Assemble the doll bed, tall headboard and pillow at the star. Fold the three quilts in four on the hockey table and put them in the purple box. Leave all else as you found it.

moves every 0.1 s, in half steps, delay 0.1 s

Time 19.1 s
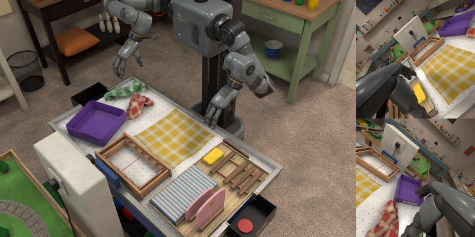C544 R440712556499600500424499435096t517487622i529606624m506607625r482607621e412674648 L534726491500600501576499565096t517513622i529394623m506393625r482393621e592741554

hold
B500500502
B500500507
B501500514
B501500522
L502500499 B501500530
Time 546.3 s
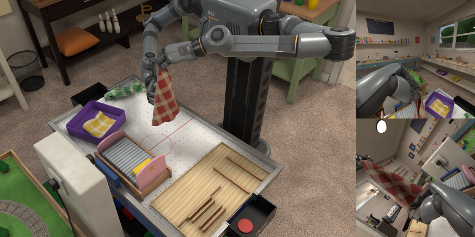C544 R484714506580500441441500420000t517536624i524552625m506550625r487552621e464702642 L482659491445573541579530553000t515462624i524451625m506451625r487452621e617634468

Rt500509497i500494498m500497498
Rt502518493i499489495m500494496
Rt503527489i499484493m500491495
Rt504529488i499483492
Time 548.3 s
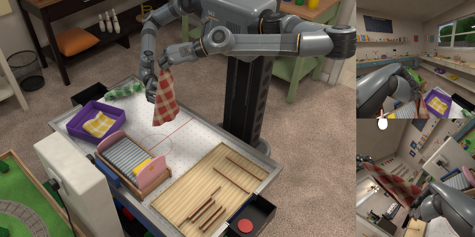C544 R482713509582504444444500417000t516538624i524550625m506548625r487548621e462698644 L485660491449574544582527551000t515462624i524451625m506451625r487452621e619633469

R483482536509484518500e481450519 L534514496508514489500
R484482538509482518500e482450518 L537516497508516489500
R485480537509482518500e486452516 L536518499507518487500
R489480535509482518500 L536518504509518486500
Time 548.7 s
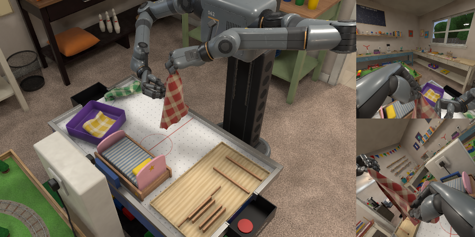C544 R479710516587518454453499412000t516538624i524550625m506548625r487548621e457688648 L492663491458574553588518544000t515462624i524451625m506451626r487452621e624630472

R492480533509482518500 L535520507509518486500
R495478530509482518500 L535522507507518487500
R497478529511482517500 L533522508507516487500
R500478527514484518500 L532522510507512487500
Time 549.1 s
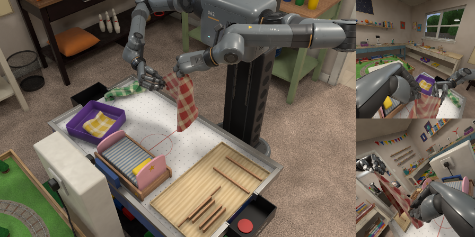C544 R477706524589533467465500406000t516538624i524550625m506548625r487548621e455678650 L500667492473574562594508532000t515461624i524451625m506450626r487452621e626630474

R503478528514486518500 L533524512504510487500
R505476527514486518500 L534528514502510486500
R506476529515486517500 L532530515502510486500
R508476528515486517500t504527489 L532532515502510486500t505474489
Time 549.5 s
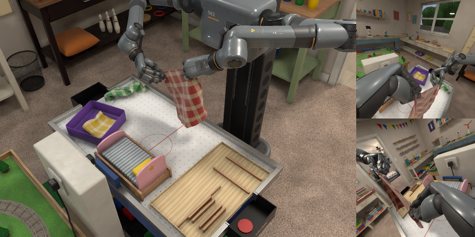C544 R477702531586547480475505403000t516538624i524550625m506548625r487548621e453666652 L507673495485573566597498525000t515461624i524451625m506450626r487452621e628631475

R508476528515486517500 L532534515502510487500
R511474526514486518500 L532536515502508487500
R513476525515486515500 L532536517502508487500
R514476522515486515500 L530536518502508487500
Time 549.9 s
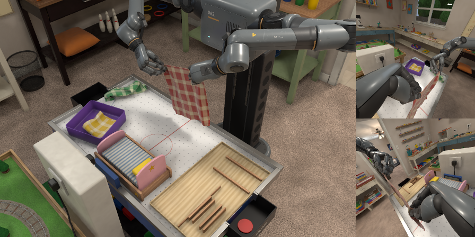C544 R479697537580559494483513402000t516539624i524550625m506548625r487548621e453655652 L515680498497573568598488518000t515461624i524451625m506450626r487452621e630632475

R513476520513488516500 L528536519502508487500
R512478519512488514500 L524532515501508488500
R513482516510490511500 L521528514500506491500
R510488511506494508500 L514520510501504493500
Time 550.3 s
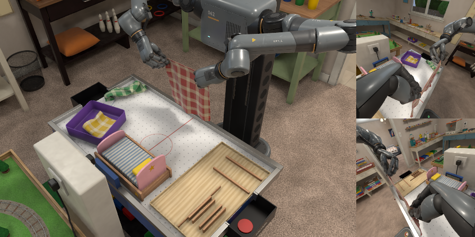C544 R481693542573568508490522403000t516539624i524551625m506548625r487548621e454649652 L521687502507572569597479512000t515461624i524451625m506450626r487452621e630632475

R506492508505496504500 L510514506500504496500
L506506503
R498498501500498500500
hold
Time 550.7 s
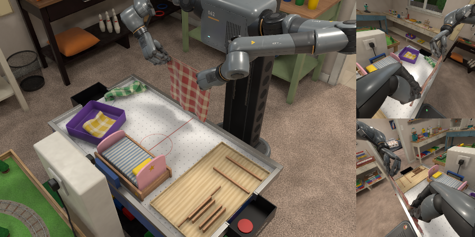C544 R483691544570571513492525404000t516539624i524551625m506548625r487548621e454647652 L524691504511571569597476509000t515461624i524450625m506450626r487452621e630633475

L499500498
hold
hold
hold
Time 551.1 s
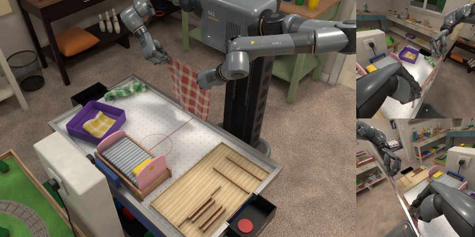C544 R483691544569571513493525403000t516539624i524551625m506548625r487548621e454647651 L524691505511571569597475509000t515461624i524450625m506450626r487452621e630633475

hold
hold
hold
hold
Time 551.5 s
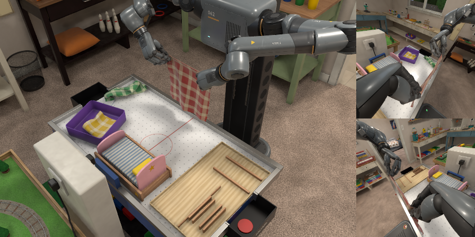C544 R483691544569571513493525403000t516539624i524551625m506548625r487548621e454647651 L524691505511571569597475509000t515461624i524450625m506450626r487452621e630633475

hold
hold
hold
hold
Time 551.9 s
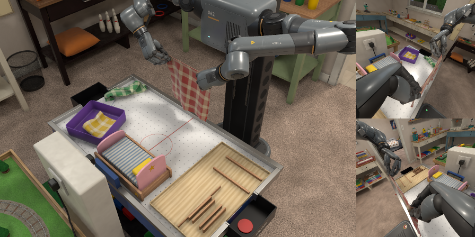C544 R483691544569571513493525403000t516539624i524551625m506548625r487548621e454647651 L524691505511571569597475509000t515461624i524450625m506450626r487452621e630633475

hold
hold
hold
hold
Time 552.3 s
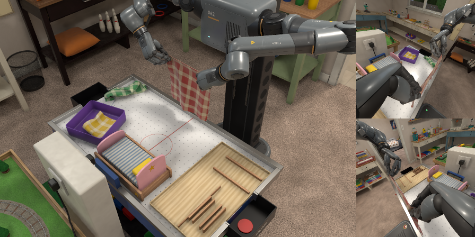C544 R483691544569571513493525403000t516539624i524551625m506548625r487548621e454647651 L524691505511571569597475509000t515461624i524450625m506450626r487452621e630633475

hold
hold
hold
hold
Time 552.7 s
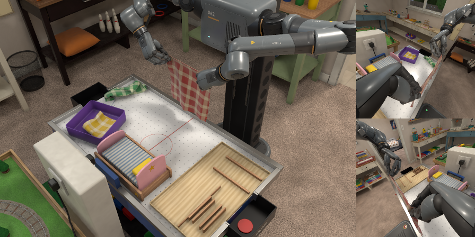C544 R483691544569571513493525403000t516539624i524551625m506548625r487548621e454647651 L524691505511571569597475509000t515461624i524450625m506450626r487452621e630633475

hold
hold
R499500498 L497498499
R501500497 L496498500
hold
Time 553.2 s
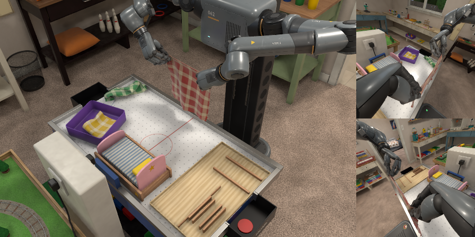C544 R483691544569571513493525403000t516539624i524551625m506548625r487548621e454647651 L523691505511571569596475509000t515461624i524451625m506450626r487452621e630633475

hold
hold
hold
B496500500
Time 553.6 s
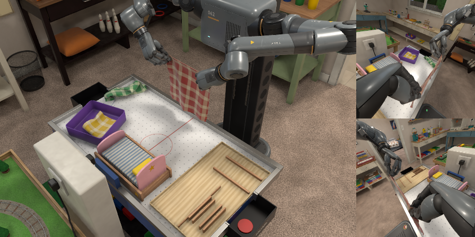C544 R483691544569571513493525403000t516539624i524551625m506548625r487548621e454648651 L523691505511571569597476509000t515461624i524451625m506450626r487452621e629633475

B485500500
B469500500
L507496505500500500500 B456500499
B452500499
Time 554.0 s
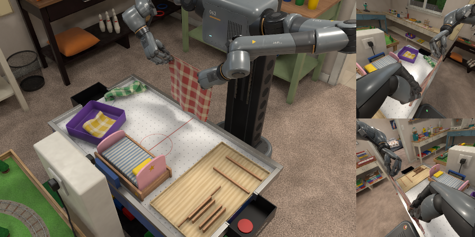C544 R486691547570570514493525404000t516539624i524551625m506548625r487548621e458648656 L526691508512571570596475509000t515461624i524451625m506450626r487452621e634633479

B457500499
B469500499
R491504491 B486500500
L491504491
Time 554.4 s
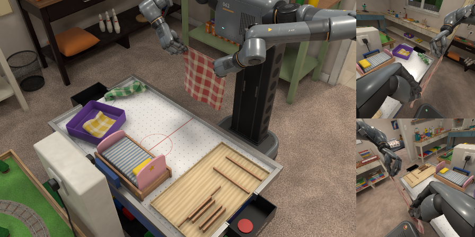C544 R502690563569571513493524403000t516539624i524551625m506548625r487548621e471648670 L541690524511571569597476509000t515461624i524451625m506450626r487452621e647633493

hold
hold
hold
hold
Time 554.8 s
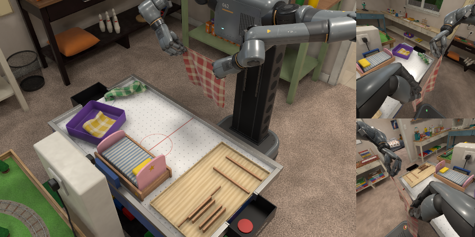C544 R500691561570570513493525403000t516539624i524551625m506548625r487548621e471648669 L540691522512571570596475509000t515461624i524451625m506450626r487452621e646633492

hold
hold
hold
hold
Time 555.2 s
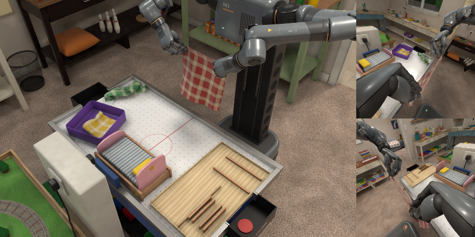C544 R500691562570571513493525403000t516539624i524551625m506548625r487548621e471648669 L540691522512571570596475509000t515461624i524451625m506450626r487452621e646633492

hold
hold
hold
hold
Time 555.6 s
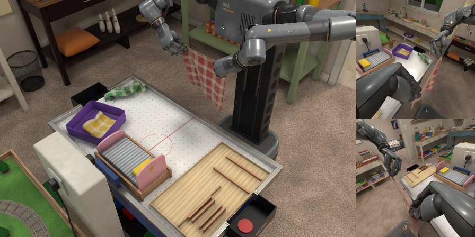C544 R501691562570571513493525403000t516539624i524551625m506548625r487548621e471648669 L540691522512571570596475509000t515461624i524451625m506450626r487452621e646633492

hold
hold
hold
hold
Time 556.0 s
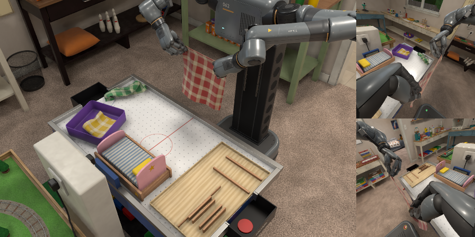C544 R500691562570571513493525403000t516539624i524551625m506548625r487548621e471648669 L540691522512571570596475509000t515461624i524451625m506450626r487452621e646633492

hold
hold
hold
hold
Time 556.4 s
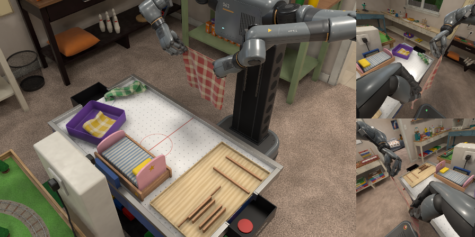C544 R500691562570571513493525403000t516539624i524551625m506548625r487548621e471648669 L540691522512571570596475509000t515461624i524451625m506450626r487452621e646633492

hold
hold
hold
hold
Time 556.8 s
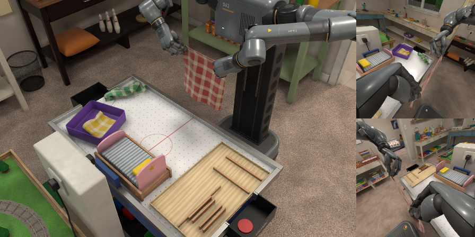C544 R500691562570571513493525403000t516539624i524551625m506548625r487548621e471648669 L540691522512571570596475509000t515461624i524451625m506450626r487452621e646633492

hold
hold
hold
hold
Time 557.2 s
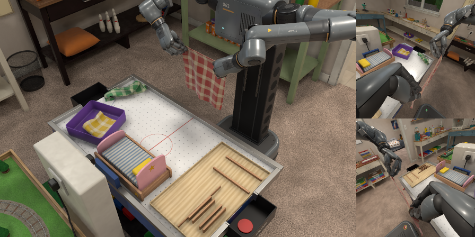C544 R500691562570571513493525403000t516539624i524551625m506548625r487548621e471648669 L540691522512571570596475509000t515461624i524451625m506450626r487452621e646633492

hold
hold
hold
hold
